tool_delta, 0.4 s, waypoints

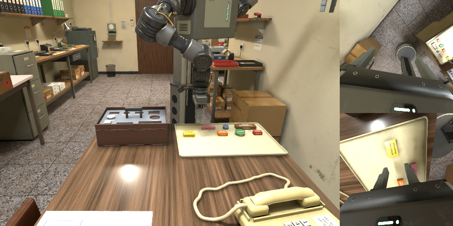R 133 398 925, 0 100 0, -5 0 100, 44. L 817 -78 1254, 0 100 0, -80 0 -60, 110. Base. Camera 489, 0 37 93, 100 0 0

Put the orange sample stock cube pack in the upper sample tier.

R382496541500500499500 L500500500 B500500500
